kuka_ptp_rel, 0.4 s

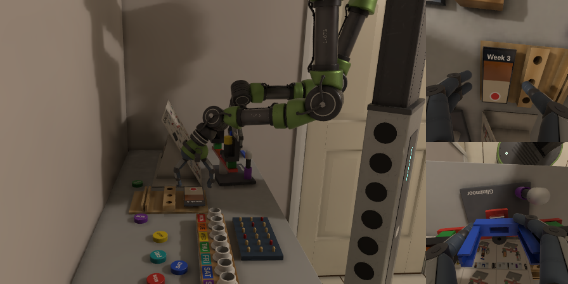R joints -42 9 80 -39 -86 -94, 458 29 134, -1 1 -100, -74 67 1, 69, tips 0 -44 145, 12 35 146, -12 49 146. L joints 14 -13 94 -23 -47 -143, 415 339 81, 0 0 -100, 76 65 0, 86, tips 0 52 145, 12 -51 146, -12 -51 147. Torso joints 803. Base. Camera -334 1276 578, 56 -78 -28, -81 -59 2

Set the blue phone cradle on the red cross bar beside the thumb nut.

R: PTP_REL {A1 0.44, A2 -1.17, A3 0.81, A4 0.19, A5 2.79, A6 -2.27}
R: GRIP(54.1)
L: GRIP(86.3)
